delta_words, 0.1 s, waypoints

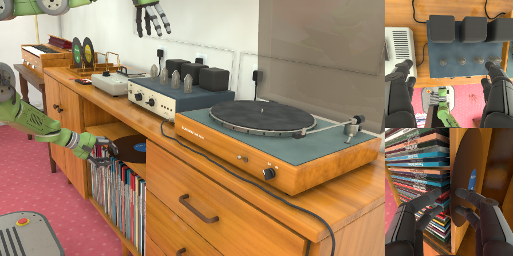R -282 521 1144, 68 54 50, 43 -84 32, 24, tips 18 -21 147, 18 19 147, -18 19 146, -18 -21 147. L -135 71 1241, 25 97 4, 56 -11 -82, 126, tips 18 74 147, 18 -74 147, -18 -74 147, -18 74 147. Camera 520, 2 33 94, 100 -5 0

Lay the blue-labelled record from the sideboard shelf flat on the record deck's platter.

R right 4 up 2 away 2 tipaway 5 tipright 6 close 1t500500500i500501500m500499500r500500500 L right 0 tipleft 1
